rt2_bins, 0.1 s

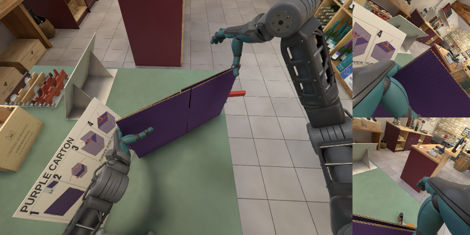R 559 -359 409, 5 18 -98, 99 -15 3, 96, tips 15 -36 106, 21 130 107, 4 131 108, -13 131 104. L 526 -29 258, 40 -89 -22, -84 -45 31, 81, tips 15 1 125, 21 -95 126, 4 -95 125, -12 -95 121. Base. Head -25 58. Camera 222 -29 755, 48 -22 -85, -42 -91 0

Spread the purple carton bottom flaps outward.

0 130 123 128 140 126 121 0 128 128 128 128 128 128 128 128 128 128 128 128 128 128 128 128 128 128 41 128 128 128 128 128 128 128 128 128 128 128 128 128 128 128 128 128
